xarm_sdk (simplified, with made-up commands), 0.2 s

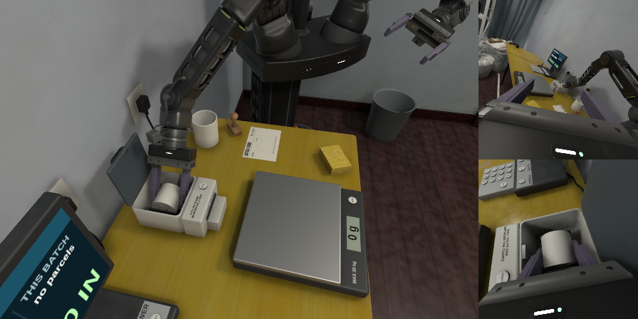R 456 -669 33, 49 -37 -79, -59 -81 1, 63. L 421 40 293, 30 -95 -7, -90 -30 31, 110. Camera 934 -668 645, -64 27 -72, 40 92 -1
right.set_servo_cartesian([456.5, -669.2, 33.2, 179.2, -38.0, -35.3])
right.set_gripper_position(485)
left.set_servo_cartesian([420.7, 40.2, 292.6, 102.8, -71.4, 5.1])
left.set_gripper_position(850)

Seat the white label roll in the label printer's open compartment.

right.set_servo_cartesian([456.3, -669.3, 33.1, 179.1, -37.9, -34.9])
right.set_gripper_position(601)
left.set_servo_cartesian([420.8, 40.1, 292.6, 102.7, -71.4, 5.3])
